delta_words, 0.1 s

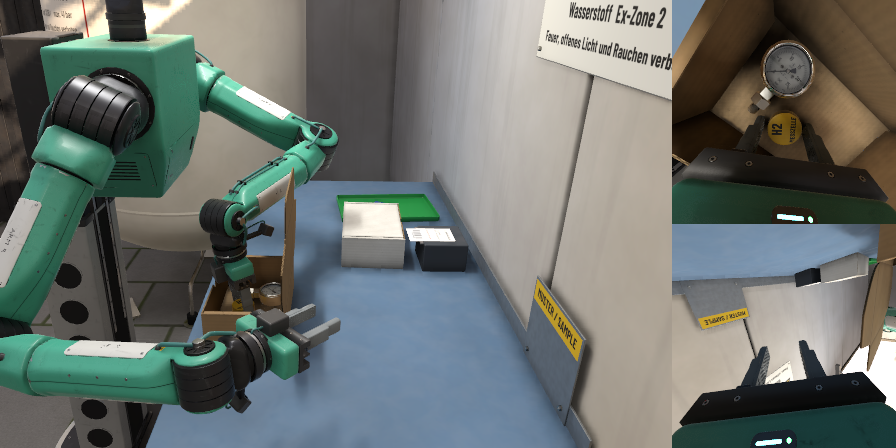R -16 470 707, 70 5 71, -72 0 70, 44. L -189 627 999, 13 99 7, 50 0 -86, 56. Base. Camera 647, 1 40 92, 100 -2 0

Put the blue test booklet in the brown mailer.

R right 0 L left 4 up 30 near 2 B500500500
